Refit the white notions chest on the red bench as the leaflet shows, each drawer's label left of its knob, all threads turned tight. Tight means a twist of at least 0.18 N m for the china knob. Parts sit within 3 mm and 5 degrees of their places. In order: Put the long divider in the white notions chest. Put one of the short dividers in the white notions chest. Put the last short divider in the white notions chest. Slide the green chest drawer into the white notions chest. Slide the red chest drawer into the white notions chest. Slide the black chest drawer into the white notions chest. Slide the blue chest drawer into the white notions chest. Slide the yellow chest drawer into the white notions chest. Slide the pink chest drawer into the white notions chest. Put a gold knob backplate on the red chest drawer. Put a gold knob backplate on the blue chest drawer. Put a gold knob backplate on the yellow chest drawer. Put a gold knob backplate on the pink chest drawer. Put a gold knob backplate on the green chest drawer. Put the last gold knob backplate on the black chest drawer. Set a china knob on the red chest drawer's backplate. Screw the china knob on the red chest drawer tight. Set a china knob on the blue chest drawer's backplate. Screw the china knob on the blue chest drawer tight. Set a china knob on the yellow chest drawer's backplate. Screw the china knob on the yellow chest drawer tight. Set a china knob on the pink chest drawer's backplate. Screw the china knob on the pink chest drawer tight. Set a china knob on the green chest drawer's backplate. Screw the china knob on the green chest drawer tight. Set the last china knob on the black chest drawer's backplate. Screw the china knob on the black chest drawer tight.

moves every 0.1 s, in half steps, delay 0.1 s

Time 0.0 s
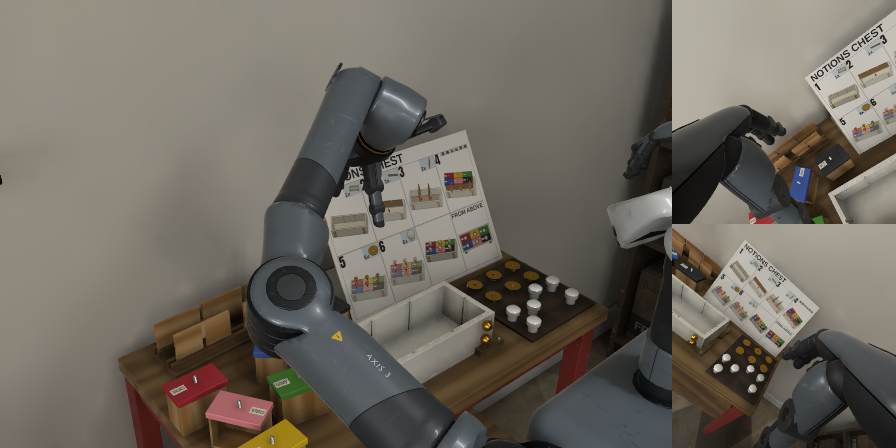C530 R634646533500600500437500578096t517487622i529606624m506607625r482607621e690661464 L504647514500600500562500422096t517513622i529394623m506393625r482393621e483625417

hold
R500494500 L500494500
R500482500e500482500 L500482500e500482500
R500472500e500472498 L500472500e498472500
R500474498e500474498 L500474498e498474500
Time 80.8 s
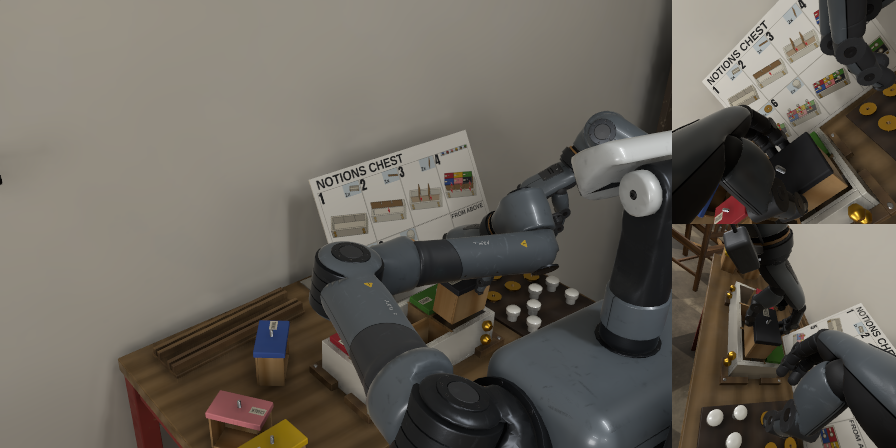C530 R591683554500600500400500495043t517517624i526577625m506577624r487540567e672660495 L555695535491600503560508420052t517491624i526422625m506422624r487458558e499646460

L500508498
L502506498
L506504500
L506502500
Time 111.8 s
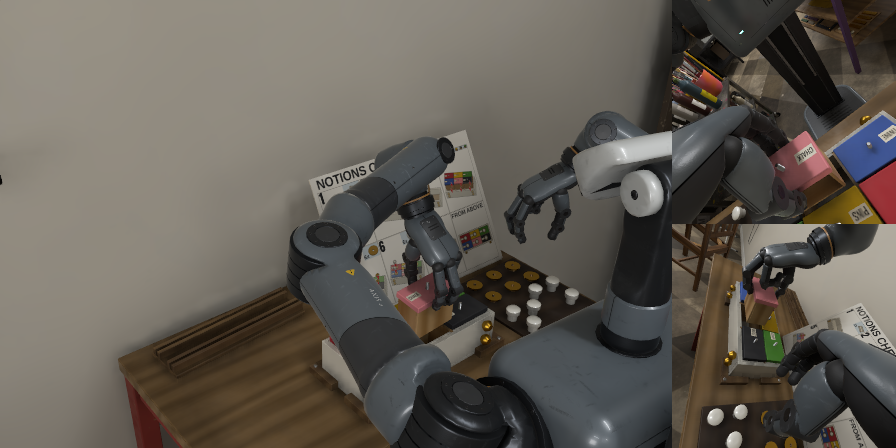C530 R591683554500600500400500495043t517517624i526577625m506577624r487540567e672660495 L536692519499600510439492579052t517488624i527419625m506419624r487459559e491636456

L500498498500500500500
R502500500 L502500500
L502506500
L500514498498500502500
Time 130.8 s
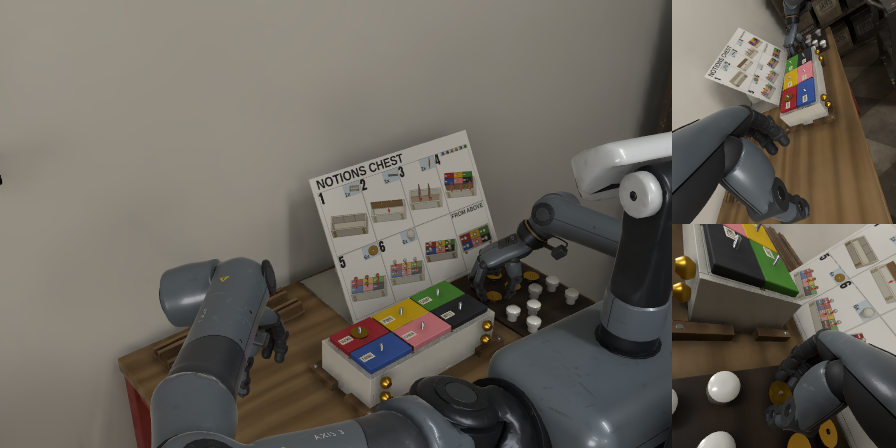C530 R580729571502600502401502514027t517523624i525567625m506567625r487540566e659679501 L468683459500600500455500411066t517494624i527412625m506412625r487460567e467625351

Rt501509498i500497499m500498498r500500497
hold
Ri500496500m500497499r500500497
Rr500500497
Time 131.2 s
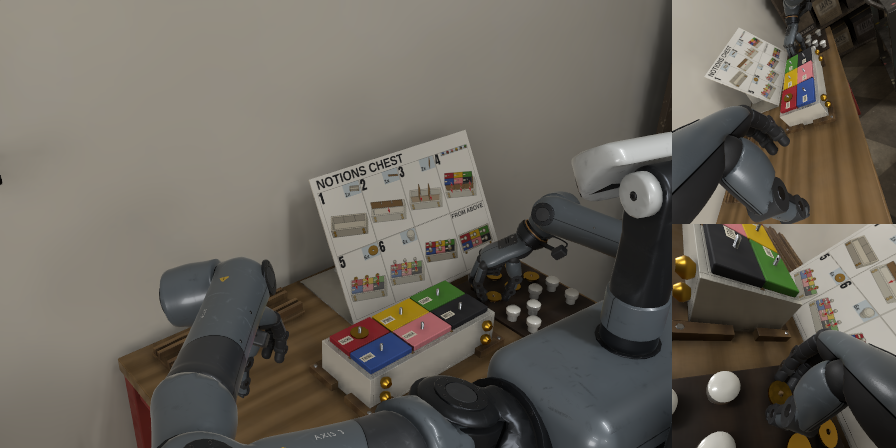C530 R580730571502600502401502514026t517524624i525567625m506566624r487540564e659679501 L468683459500600500455500411066t517494624i527412625m506412625r487460567e467625351

hold
Ri500496499r500500497
R500498500
R500482500
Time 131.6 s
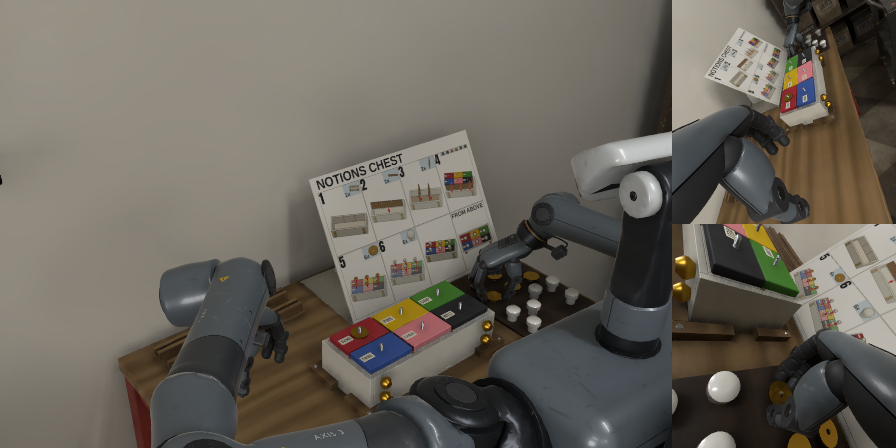C530 R580730571502600502401502514026t517525624i525567625m506566625r487540561e659679501 L468683459500600500455500411066t517494624i527412625m506412625r487460567e467625351

R500460500r500501498
R500434500
R500420498
R500412500
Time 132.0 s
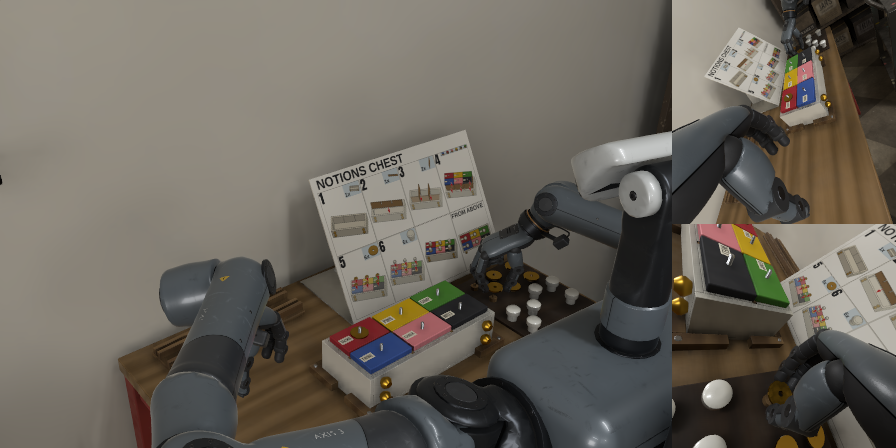C530 R580722571502600502401501514026t517525624i525567625m506566625r487541559e660676501 L468683459500600500455500411066t517494624i527412625m506412625r487460567e467625351

R498414496
R481426477
R459444457
R442470438
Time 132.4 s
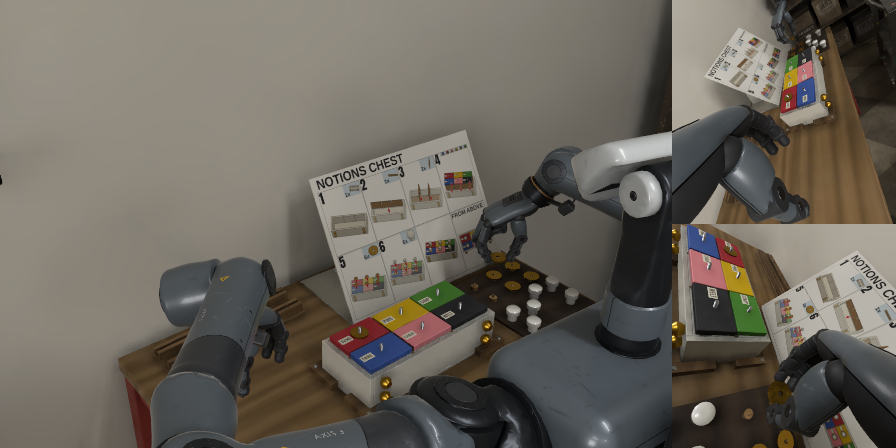C530 R578703569501600502401501515026t517525624i525567625m506566625r487541558e661669503 L468683459500600500455500411066t517494624i527412625m506412625r487460567e467625351

R432490428500498500500
R426498424
R426500424
R428500424
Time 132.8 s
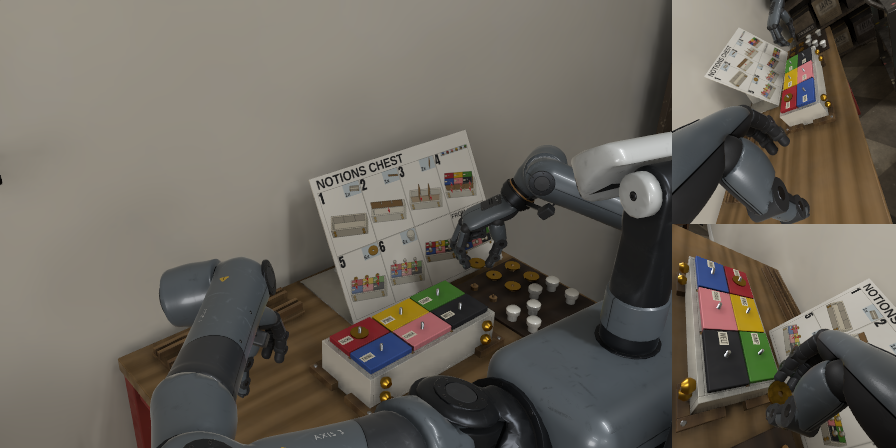C530 R564699555502600502401501514026t517525624i525567625m506566625r487541558e659670504 L468683459500600500455500411066t517494624i527412625m506412625r487460567e467625351

R428500424
R426498424
R426498424
R428498424500498500500
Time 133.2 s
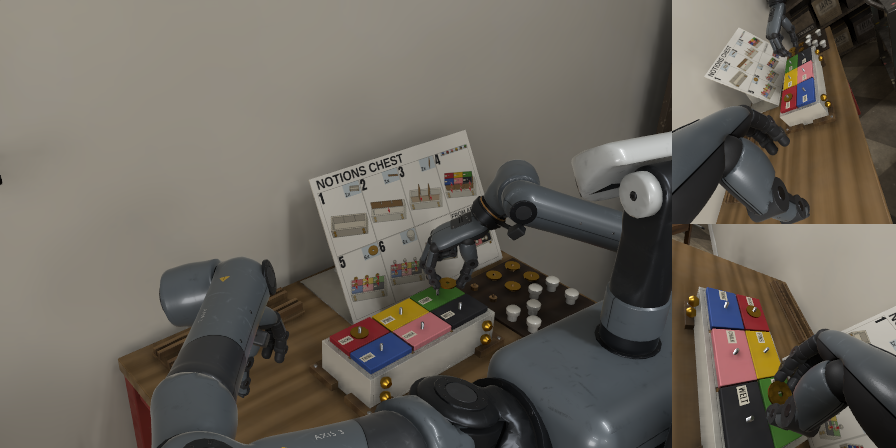C530 R547700538501600502401501514026t517525624i525567625m506566625r487541558e652674508 L468683459500600500455500411066t517494624i527412625m506412625r487460567e467625351

R428498424
R428498424
R428500426
R430508428
